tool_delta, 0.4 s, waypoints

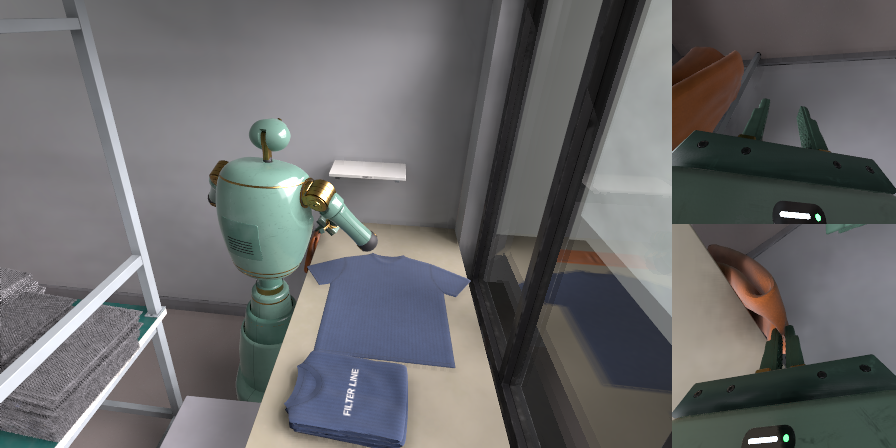R -87 1027 1864, -55 65 53, -72 -69 10, 6. L -295 1064 1849, 13 95 28, -90 0 44, 39. Base. Camera 1877, 0 47 88, 100 -1 0

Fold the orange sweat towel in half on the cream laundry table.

R486458476488499507498 L500500500 B500500500
